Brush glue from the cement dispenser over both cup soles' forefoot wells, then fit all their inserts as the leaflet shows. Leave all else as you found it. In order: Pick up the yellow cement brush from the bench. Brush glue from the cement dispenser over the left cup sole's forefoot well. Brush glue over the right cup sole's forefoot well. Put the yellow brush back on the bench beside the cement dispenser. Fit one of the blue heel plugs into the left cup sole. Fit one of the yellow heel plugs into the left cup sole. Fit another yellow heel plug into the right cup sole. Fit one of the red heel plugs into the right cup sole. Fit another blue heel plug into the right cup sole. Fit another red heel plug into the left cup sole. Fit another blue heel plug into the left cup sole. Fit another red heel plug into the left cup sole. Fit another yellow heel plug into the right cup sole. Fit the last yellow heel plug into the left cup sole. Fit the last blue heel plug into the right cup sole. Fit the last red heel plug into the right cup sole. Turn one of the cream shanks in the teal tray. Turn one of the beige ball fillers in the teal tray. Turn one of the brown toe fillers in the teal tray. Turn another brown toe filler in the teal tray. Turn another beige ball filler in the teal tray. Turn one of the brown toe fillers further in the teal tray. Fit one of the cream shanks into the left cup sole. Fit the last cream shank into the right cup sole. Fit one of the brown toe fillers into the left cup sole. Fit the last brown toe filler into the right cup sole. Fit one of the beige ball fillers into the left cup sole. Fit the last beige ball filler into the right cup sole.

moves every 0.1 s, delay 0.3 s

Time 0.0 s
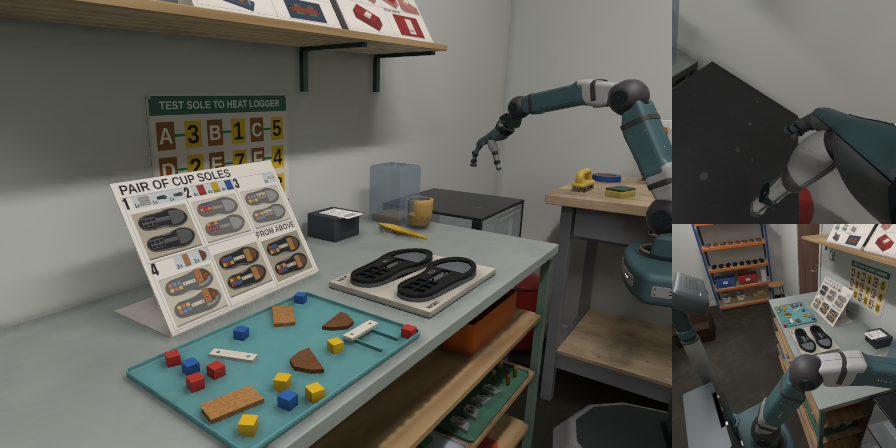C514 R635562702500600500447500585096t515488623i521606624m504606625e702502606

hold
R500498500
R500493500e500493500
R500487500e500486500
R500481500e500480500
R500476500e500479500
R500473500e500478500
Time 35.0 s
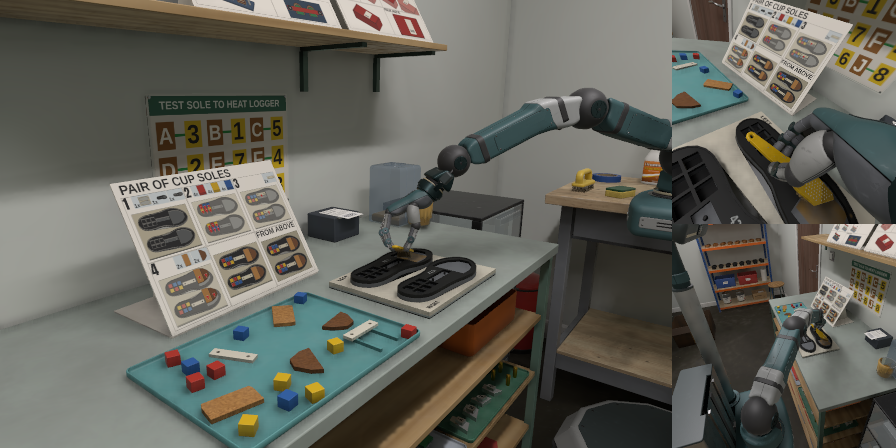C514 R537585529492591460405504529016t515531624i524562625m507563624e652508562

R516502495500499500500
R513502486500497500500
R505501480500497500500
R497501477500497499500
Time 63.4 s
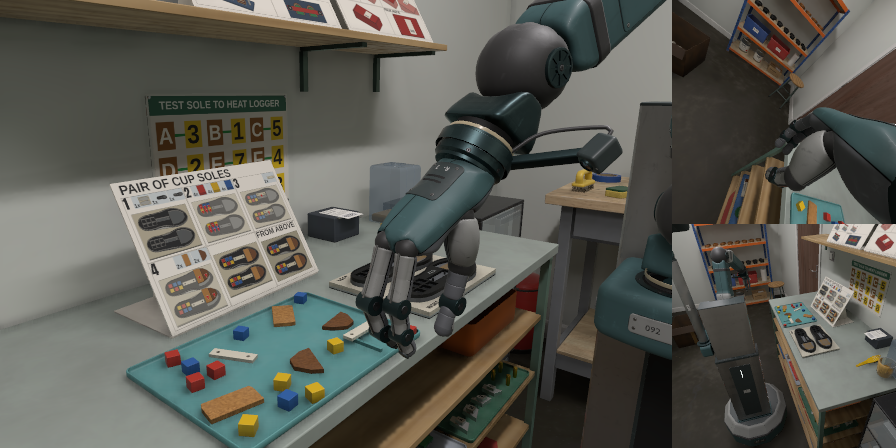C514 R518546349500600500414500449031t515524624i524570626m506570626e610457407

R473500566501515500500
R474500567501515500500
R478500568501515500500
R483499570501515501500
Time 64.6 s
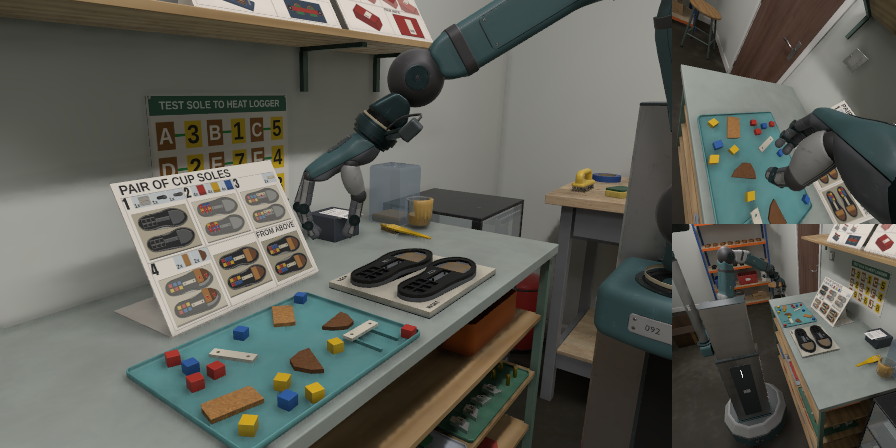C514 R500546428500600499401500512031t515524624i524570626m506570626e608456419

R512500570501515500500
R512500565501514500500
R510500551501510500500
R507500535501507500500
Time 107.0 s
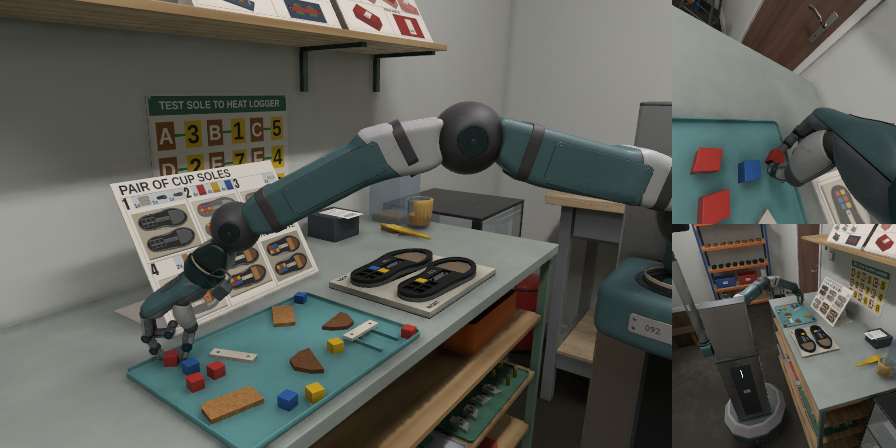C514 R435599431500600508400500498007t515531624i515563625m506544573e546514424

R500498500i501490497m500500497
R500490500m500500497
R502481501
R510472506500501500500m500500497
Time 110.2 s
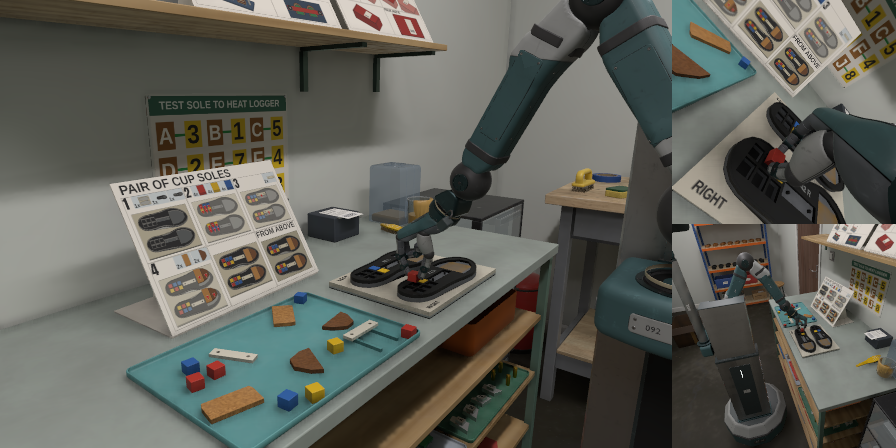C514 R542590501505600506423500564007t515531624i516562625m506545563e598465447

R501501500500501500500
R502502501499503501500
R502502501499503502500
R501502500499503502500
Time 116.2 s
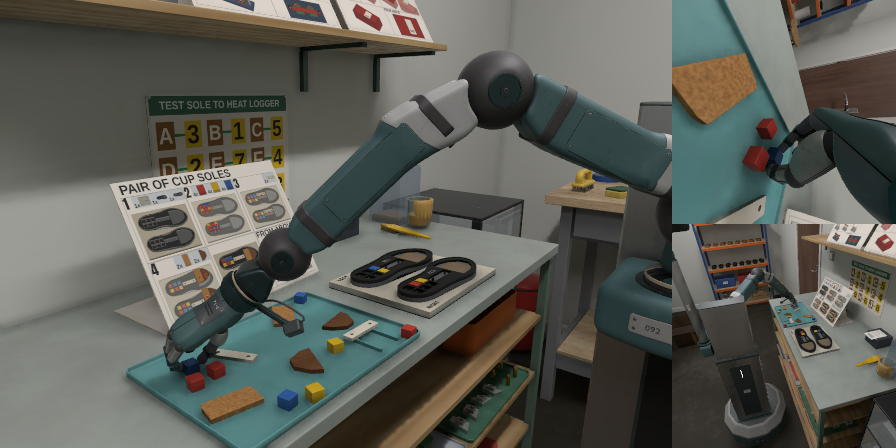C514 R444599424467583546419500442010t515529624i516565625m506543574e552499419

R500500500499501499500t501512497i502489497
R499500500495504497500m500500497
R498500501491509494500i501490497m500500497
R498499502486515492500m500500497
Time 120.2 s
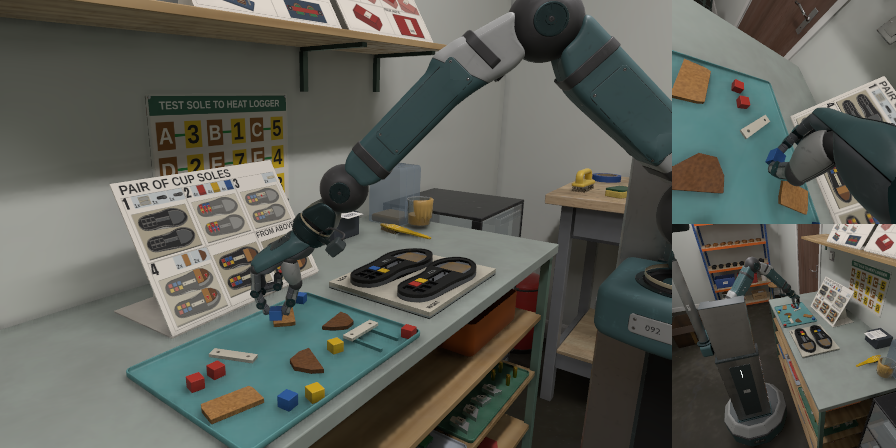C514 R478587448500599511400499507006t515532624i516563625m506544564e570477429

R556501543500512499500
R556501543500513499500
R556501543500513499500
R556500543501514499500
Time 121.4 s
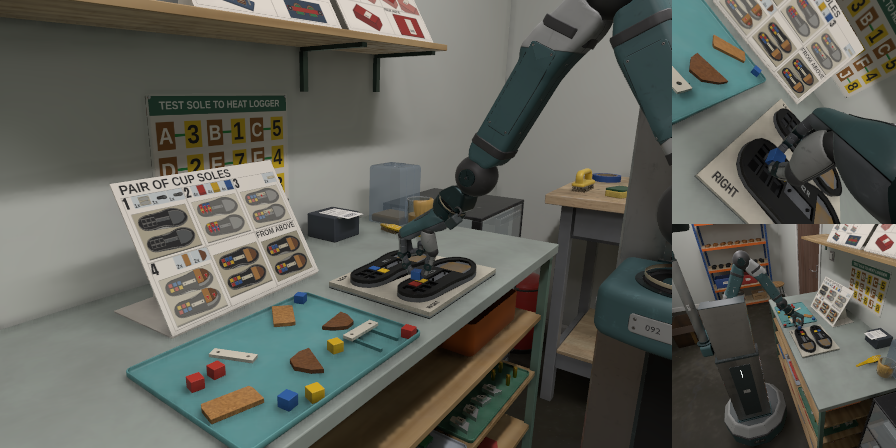C514 R545587497507599509420500560006t515532624i516563625m506544563e601462442

R503504504
hold
R501500501501500500500
hold
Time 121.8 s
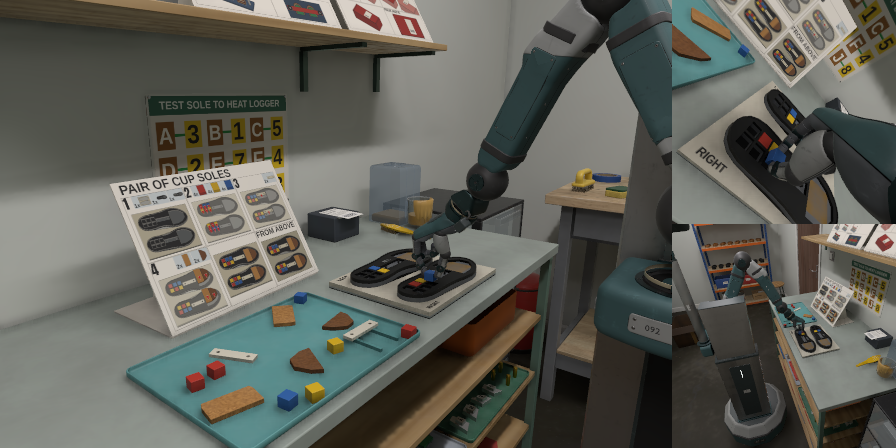C514 R551590501508599508424501564006t515532624i516563625m506544563e602463446

hold
hold
R501500500500501501500
R501501499499503502500
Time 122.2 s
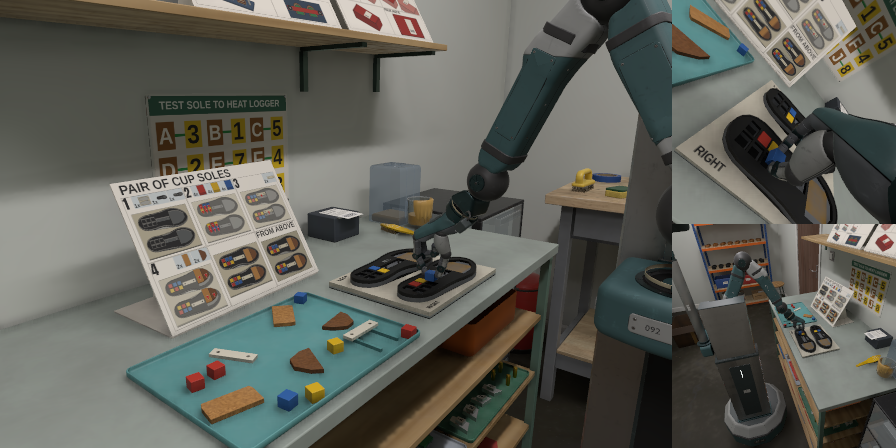C514 R551591502508599509424500564006t515532624i516563625m506544563e602463446

R502501499499504502500
R502501499499503502500
R501502500499502501500
R500504500
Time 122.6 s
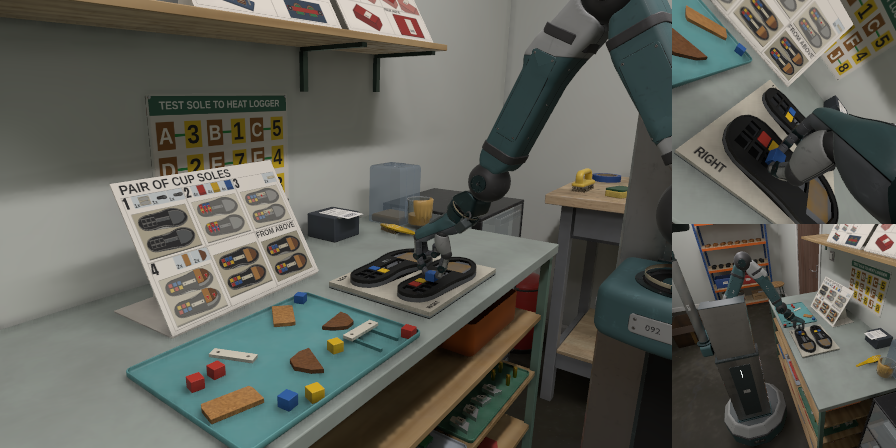C514 R552591501506600508426499567006t515532624i516563625m506544563e602463446

R500506500
R500507500
hold
hold
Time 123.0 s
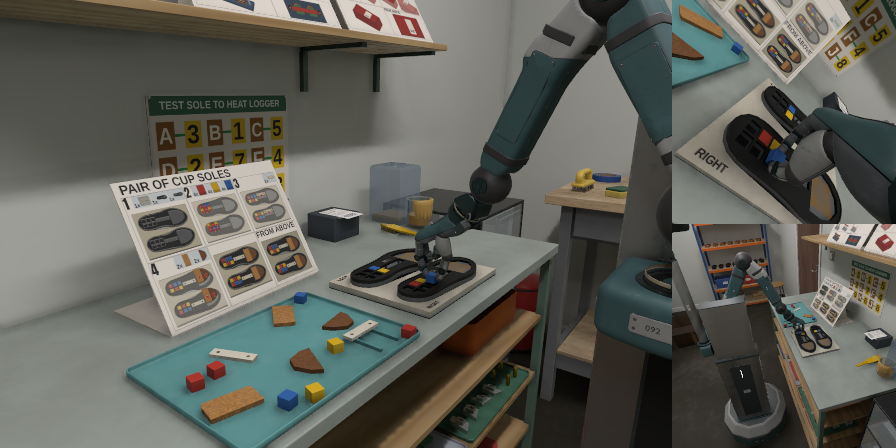C514 R552592501505600507427499568006t515532624i516563625m506544563e602463447

hold
hold
hold
R500501500t501505499i500495499
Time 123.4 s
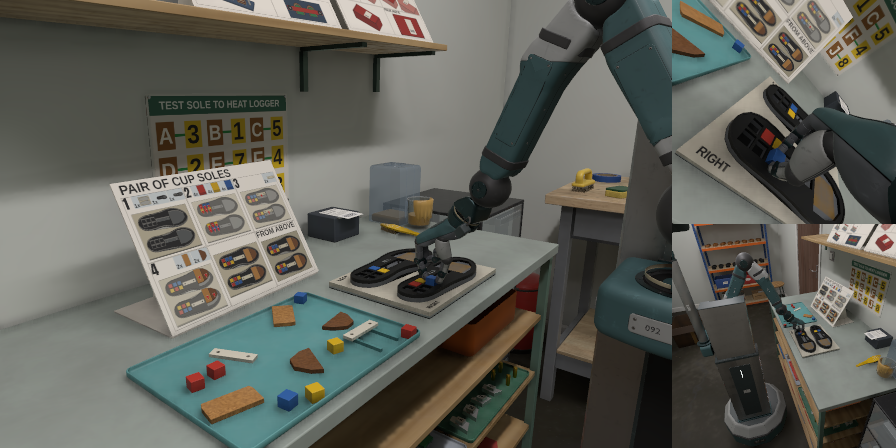C514 R552593501505600507427499568006t515532624i516563625m506544563e601464448

Rt501500500i500499500
Rt500498500i500502500
R500499500t500496500i501504500
R500491499i500504500
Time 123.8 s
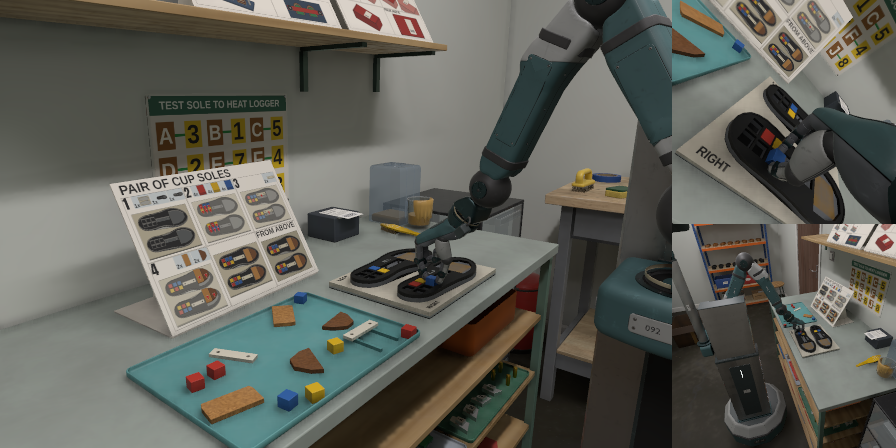C514 R552593501505600507427499568007t516532624i516563625m506544563e601464448

R498483496501498500500i500503500
R485484481504489499500t500497500m500499505
R471491465507479497500m500500506
R461498453510472496500i499501500m500500506
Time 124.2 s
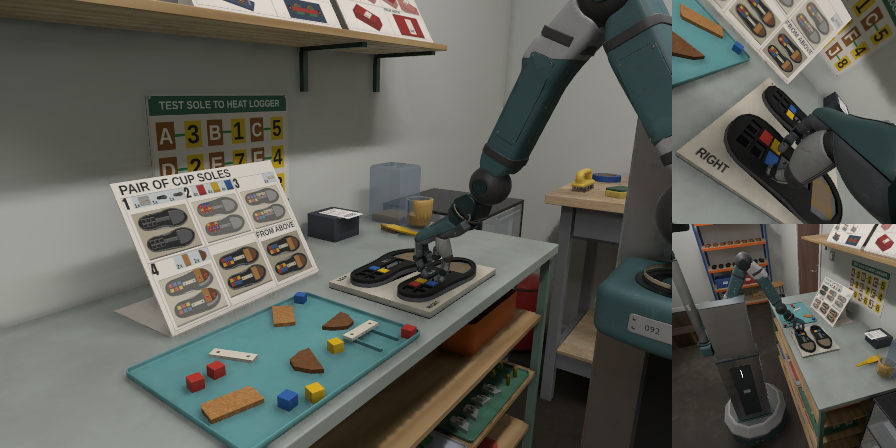C514 R552591501505600507427499568013t516528624i516567625m506544563e602464447

R457501448511469497500m500500506
R456502445512468497500m500500505
R455503444512468498500t500499500i500501500m500500503
R455503443512469499500m500500502
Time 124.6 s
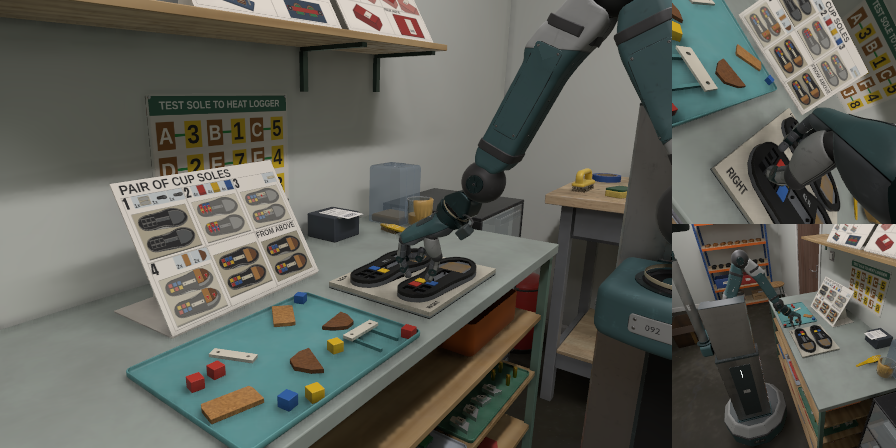C514 R540588487505598520409496542015t515526624i516569625m506544570e601461440

R456503443512470500500
R457503443512471500500t500499500
R457503444513472501500
R460503448512474502500
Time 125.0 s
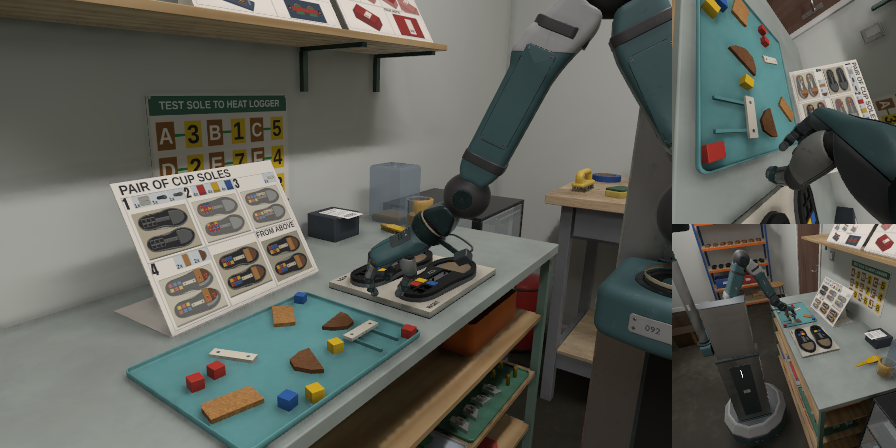C514 R520589464493592540400496492016t515525624i515570625m506543574e592463432

R467504455510479502500
R478507469506486502500
R489511482503493501500
R495509492
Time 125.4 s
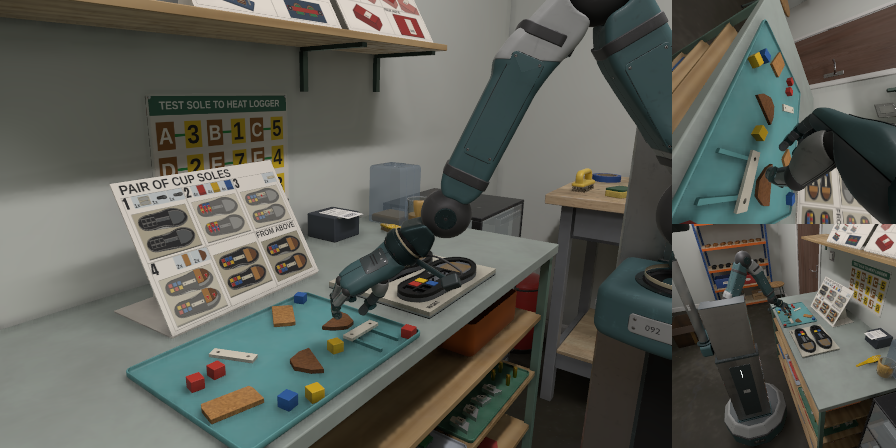C514 R505589446478584549408499460017t515524624i515570625m506543574e585466427

R498503496
hold
hold
hold
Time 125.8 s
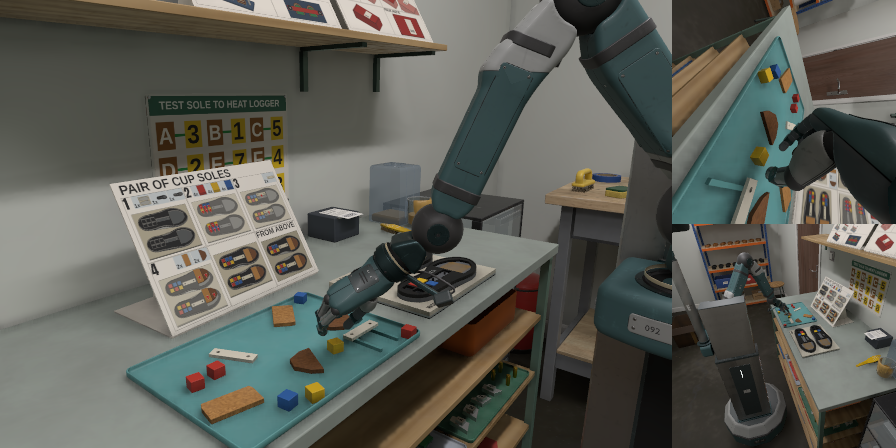C514 R501593440472582550412500452017t515524624i515570625m506543574e580469425

hold
hold
R496492499497502501500
R491486498492506501500
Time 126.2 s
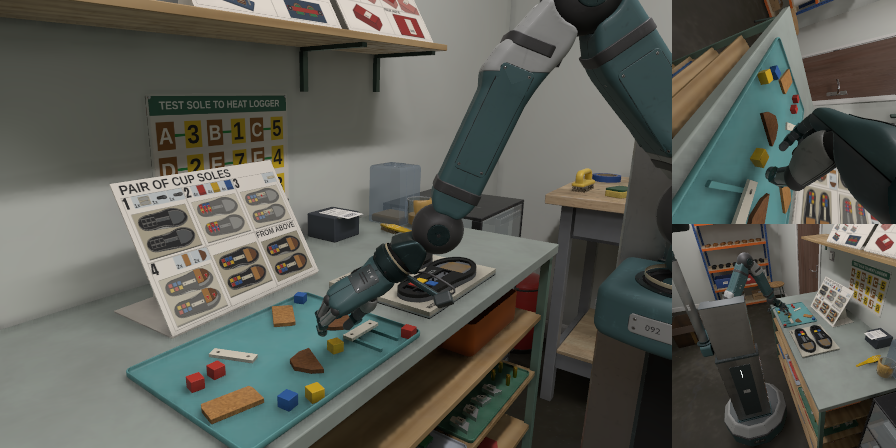C514 R501592440472582550412500452017t515524624i515570625m506543574e579469425

R479487495483514502500
R468492493474522503500
R461497491469526503500
R460500490467528504500
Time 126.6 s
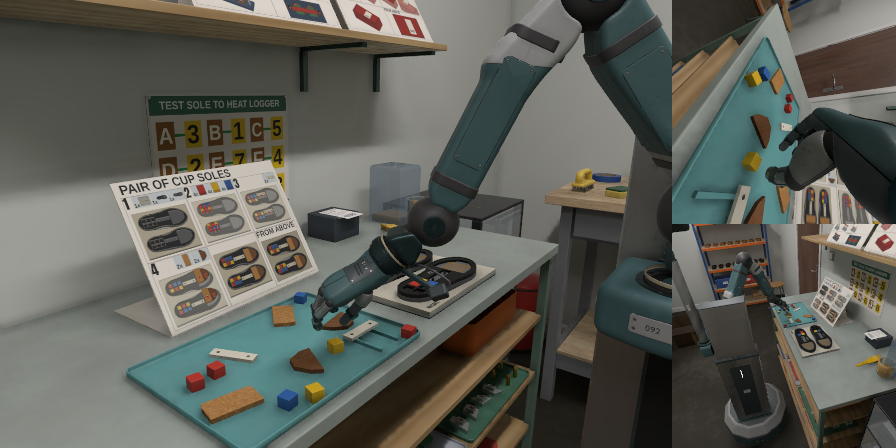C514 R498589439475585545409495458017t515524624i515570625m506543574e581468424

R460501490467529504500
R460502491467529504500
R460502490467529504500
R461503490467529504500
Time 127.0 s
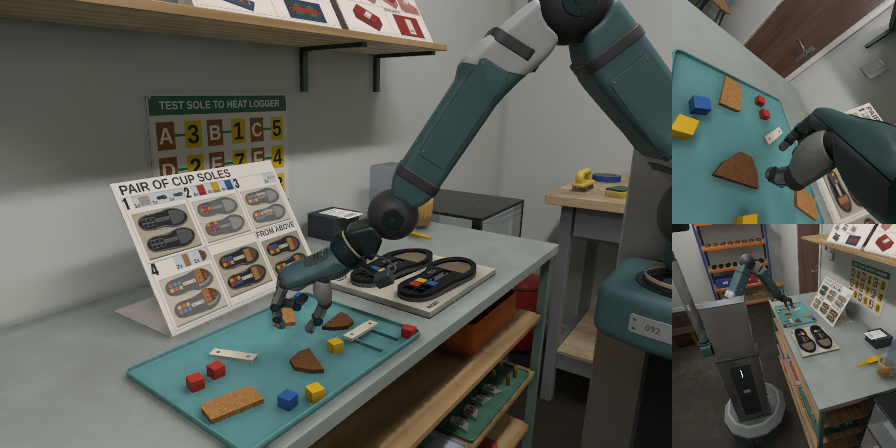C514 R482588434482598512402481501017t515524624i515570625m506543574e576472424

R465503491470526503500
R470504492474523503500
R481507495483515502500
R491511498492508502500
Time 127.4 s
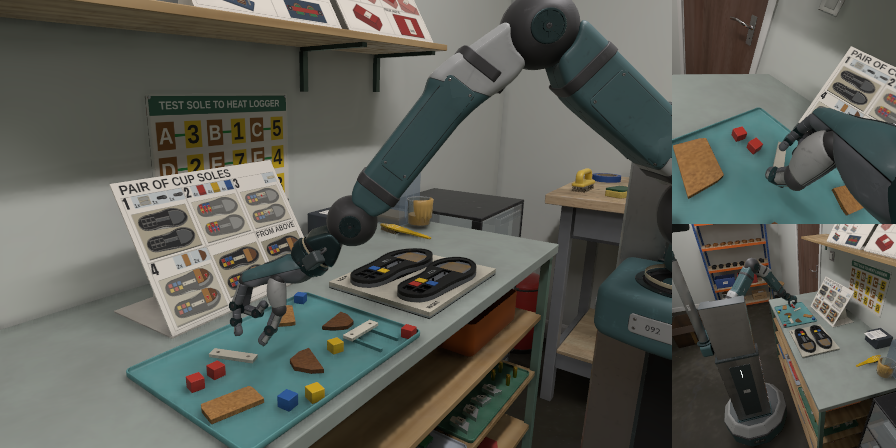C514 R464590428473592471415492552017t515524624i515570625m506543574e565482425

R497508500497503501500
hold
hold
hold
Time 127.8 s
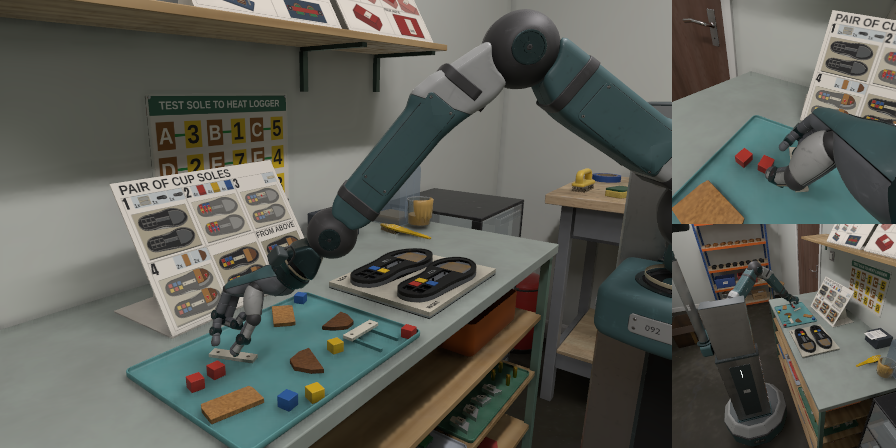C514 R458593426466585460424500565017t515524624i515570625m506543574e561486424

hold
hold
hold
R494503494501498500500
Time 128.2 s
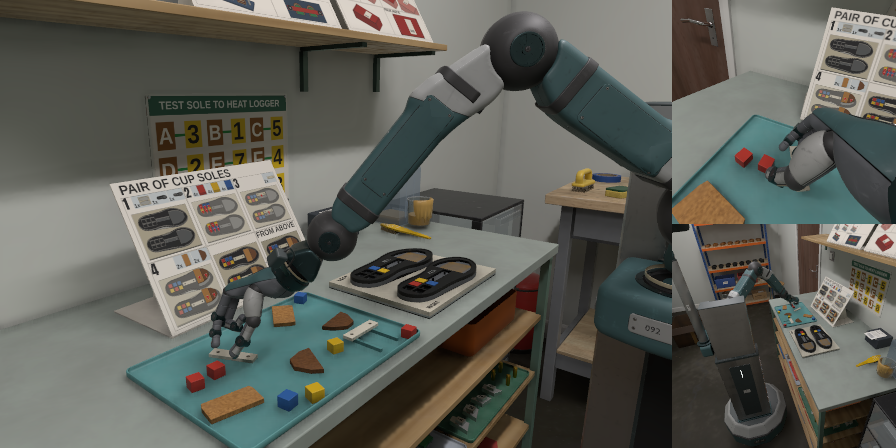C514 R458593426466585460424500565017t515524624i515570625m506543574e561486424

R488508490502496499500
R490515492
R496518496t500504500i500495500
R500512499
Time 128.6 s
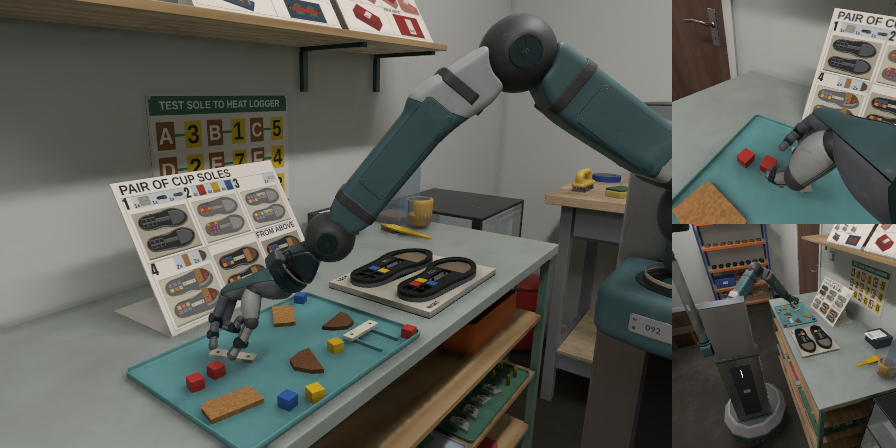C514 R457594425467586461423500563017t515524624i515570625m506543574e560487424

R500504500t500504500i500495500
Rt500504500i500496500
Rt500499500i500499500
Rt500503499i500495499m500500499
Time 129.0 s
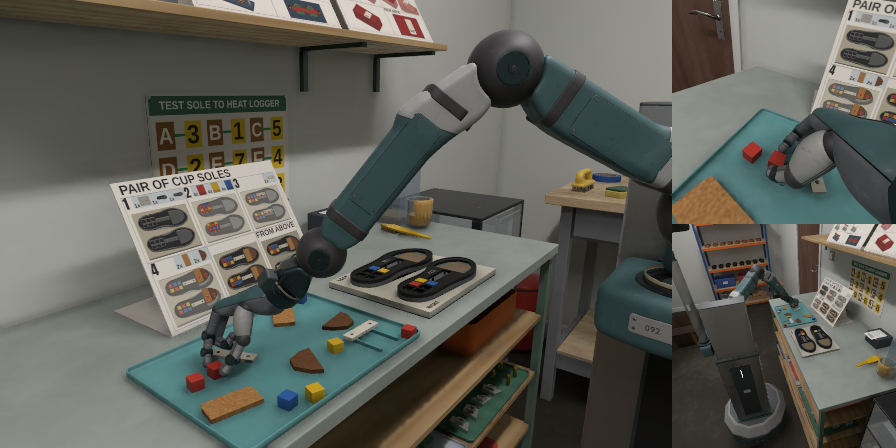C514 R455599423468586461422500562012t515527624i516566625m506543574e557492423

Rt500508498i501491497m500500497
Rt501512497i502488496
R500500500501499499500m500500497
R499500499504495497500i501491497m500500497
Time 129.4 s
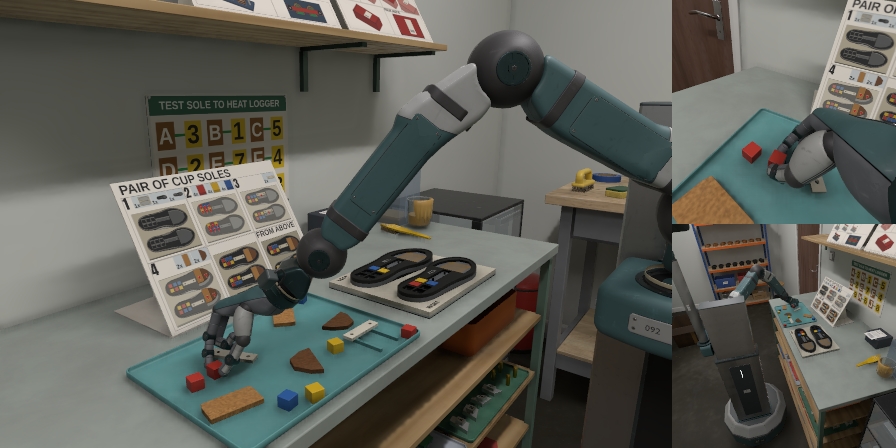C514 R455599423468586461422500562009t515529624i516563625m506543574e556492423

R498499499509491495500m500500497
R498499498513485492500m500500497
R497499498517480490500m500500497
R497499497519477491500
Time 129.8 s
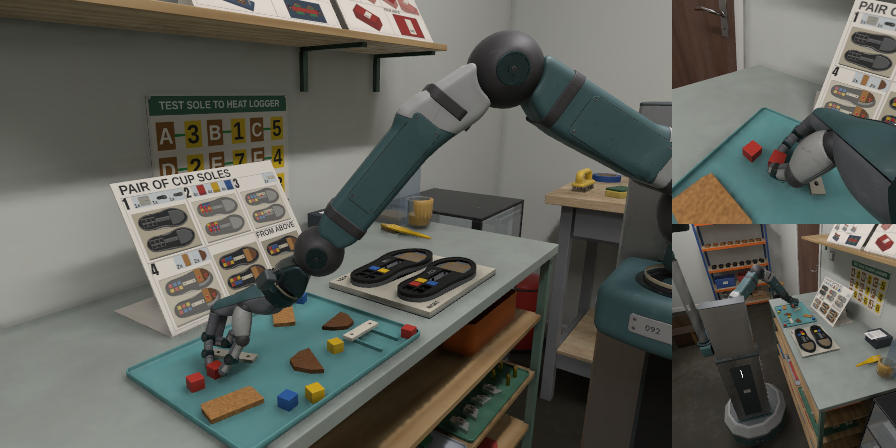C514 R455599423473589463419499559007t515530624i516561625m506543570e556492423

R498499497519476493500m500500497
R499500497518475495500
R499500497518476496500
R499500497515479498500m500501498
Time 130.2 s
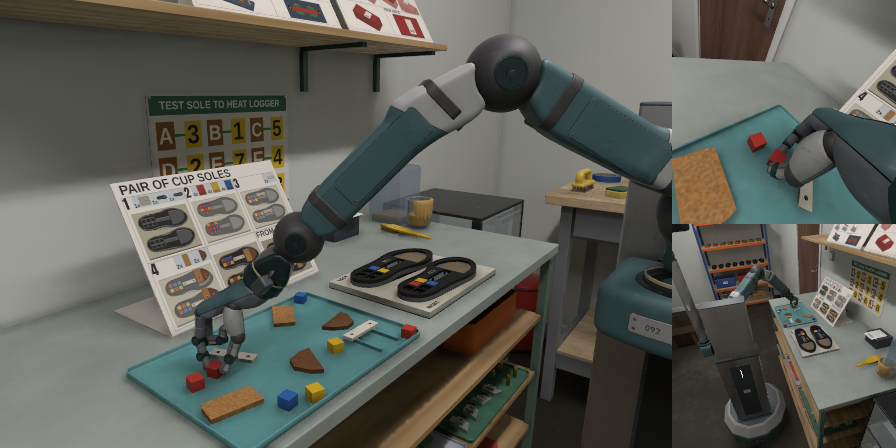C514 R454599423492598481405499532007t516531624i515562625m506543567e555493423

R500500497511484499500t500507498i501493498
R500501499506492500500t500502499i500497499m500500501
R500501500502497500500t500499500i500501500m500499501
Rt500497500i500503500
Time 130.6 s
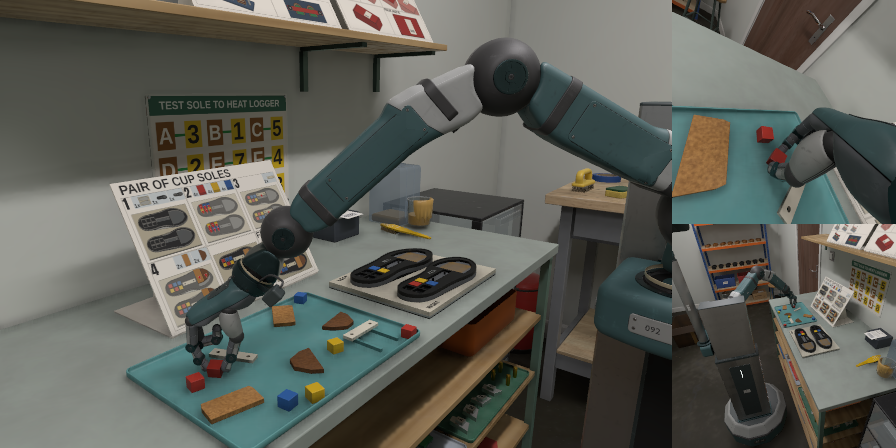C514 R454599423499600504400499500007t516531624i515562624m507544564e555494421

Rt500497500
hold
Rt500498500i500502500m500500502
R500499502i500502500m500500506
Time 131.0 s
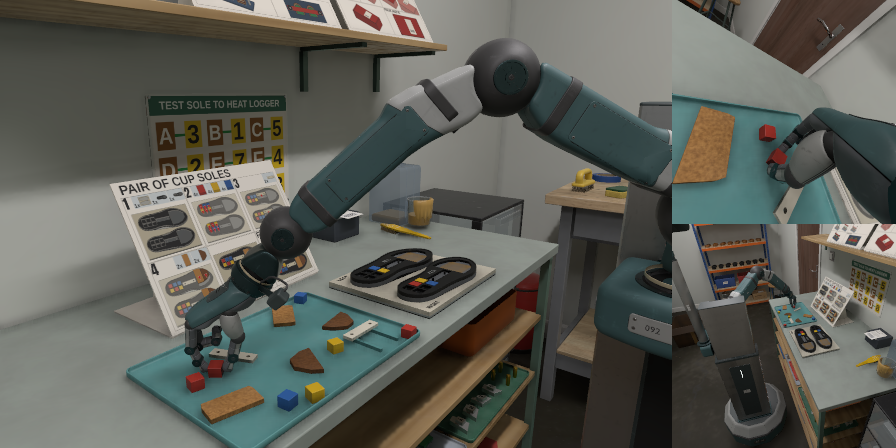C514 R454599423499600507400500495010t516529624i515564625m507543565e555495421

R500499503500501500500t500503501i500498501m500500509
R500499502i500498501
Ri500497501
Rt499502500i500498500
